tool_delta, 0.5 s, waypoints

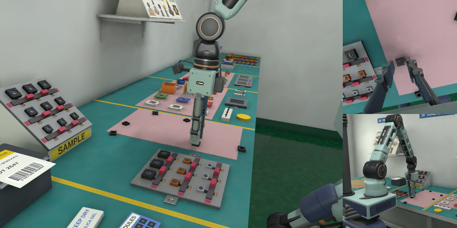R 93 295 663, -1 100 0, 32 0 95, 32. Base. Camera 330, 3 34 94, 100 -8 0

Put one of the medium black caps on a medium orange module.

R500500512500500500500 B500500500
